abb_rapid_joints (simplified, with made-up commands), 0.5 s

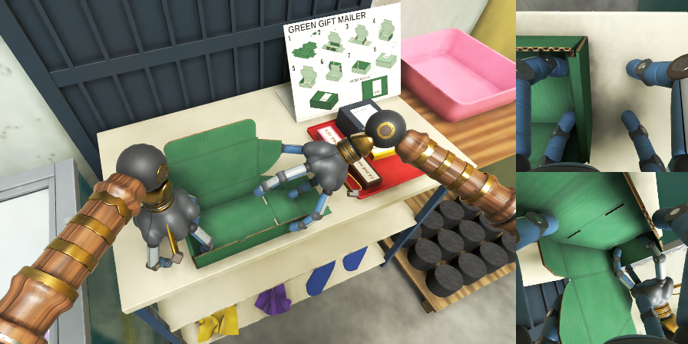R joints 64 36 -79 99 74 -67 -70, 704 -120 900, 28 73 -62, -12 67 73, 154, tips 0 -83 179, 91 0 179, 0 91 179, -90 0 179. L joints 34 66 -92 82 66 -84 -4, 741 143 851, 0 -2 -100, -60 80 -2, 97, tips 0 54 179, 62 -7 180, 6 -62 180, -55 0 179. Torso joints 394. Base. Camera 362 153 1530, 53 -32 -78, -53 -85 0
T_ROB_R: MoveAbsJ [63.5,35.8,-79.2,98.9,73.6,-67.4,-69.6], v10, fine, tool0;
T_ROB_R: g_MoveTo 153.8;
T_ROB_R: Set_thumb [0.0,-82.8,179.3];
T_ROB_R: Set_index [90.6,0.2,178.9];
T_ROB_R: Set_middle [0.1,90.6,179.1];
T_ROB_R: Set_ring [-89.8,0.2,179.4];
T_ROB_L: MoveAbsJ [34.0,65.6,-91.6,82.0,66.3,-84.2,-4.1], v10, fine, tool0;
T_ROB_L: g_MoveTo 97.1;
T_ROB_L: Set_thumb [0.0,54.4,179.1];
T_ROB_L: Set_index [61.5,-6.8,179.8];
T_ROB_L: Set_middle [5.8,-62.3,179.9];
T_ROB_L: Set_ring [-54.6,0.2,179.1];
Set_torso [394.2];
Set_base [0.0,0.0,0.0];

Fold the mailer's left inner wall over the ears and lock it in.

T_ROB_R: MoveAbsJ [63.7,35.4,-79.2,97.7,73.9,-67.6,-70.2], v20, fine, tool0;
T_ROB_R: g_MoveTo 187.7;
T_ROB_R: Set_thumb [0.0,-117.1,171.2];
T_ROB_R: Set_index [88.9,0.0,179.8];
T_ROB_R: Set_middle [0.1,91.0,179.1];
T_ROB_R: Set_ring [-90.9,0.2,178.5];
T_ROB_L: MoveAbsJ [34.6,65.8,-91.7,81.7,66.0,-84.5,-4.5], v30, fine, tool0;
T_ROB_L: g_MoveTo 78.3;
T_ROB_L: Set_thumb [0.0,54.5,179.1];
T_ROB_L: Set_index [44.6,5.5,176.7];
T_ROB_L: Set_middle [-6.8,-42.8,175.8];
T_ROB_L: Set_ring [-55.2,0.2,179.0];
Set_torso [393.4];
Set_base [0.0,0.1,0.0];
